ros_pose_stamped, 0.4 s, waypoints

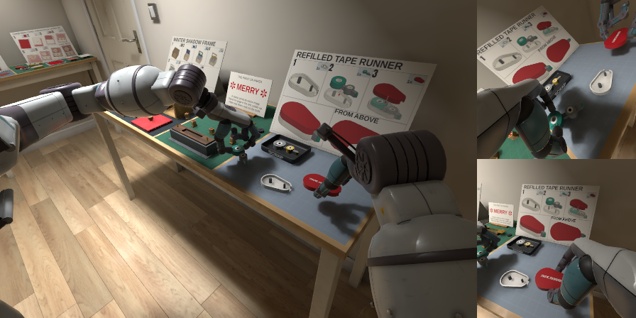R 707 -63 71, -11 48 -87, 98 22 0, 23, tips 22 28 153, 22 87 154, 9 55 79. L 673 239 38, 0 0 -100, -96 27 0, 20, tips 25 -29 134, 25 -85 135, 9 -55 79. Camera 298 -318 466, 46 69 -57, 80 -60 -7
right_pose: {position: {x: 0.7071, y: -0.0632, z: 0.0712}, orientation: {x: -0.604, y: -0.756, z: -0.157, w: 0.198}}
right_gripper: {position: 0.0228}
right_thumb: {thumb_x: 0.0216, thumb_y: 0.0280, thumb_z: 0.1529}
right_index: {index_x: 0.0223, index_y: 0.0871, index_z: 0.1544}
right_middle: {middle_x: 0.0086, middle_y: 0.0553, middle_z: 0.0786}
left_pose: {position: {x: 0.6735, y: 0.2389, z: 0.0379}, orientation: {x: 0.604, y: -0.797, z: 0.001, w: 0.001}}
left_gripper: {position: 0.0204}
left_thumb: {thumb_x: 0.0245, thumb_y: -0.0290, thumb_z: 0.1338}
left_index: {index_x: 0.0253, index_y: -0.0846, index_z: 0.1355}
left_middle: {middle_x: 0.0086, middle_y: -0.0550, middle_z: 0.0788}

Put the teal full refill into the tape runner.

right_pose: {position: {x: 0.7072, y: -0.0636, z: 0.0713}, orientation: {x: -0.604, y: -0.756, z: -0.157, w: 0.198}}
right_gripper: {position: 0.0076}
right_thumb: {thumb_x: 0.0247, thumb_y: 0.0569, thumb_z: 0.1450}
right_index: {index_x: 0.0268, index_y: 0.0583, index_z: 0.1456}
right_middle: {middle_x: 0.0086, middle_y: 0.0553, middle_z: 0.0785}
left_pose: {position: {x: 0.6735, y: 0.2002, z: 0.0711}, orientation: {x: 0.690, y: -0.723, z: 0.002, w: 0.001}}
left_gripper: {position: 0.0057}
left_thumb: {thumb_x: 0.0245, thumb_y: -0.0400, thumb_z: 0.1297}
left_index: {index_x: 0.0273, index_y: -0.0726, index_z: 0.1305}
left_middle: {middle_x: 0.0086, middle_y: -0.0560, middle_z: 0.0788}
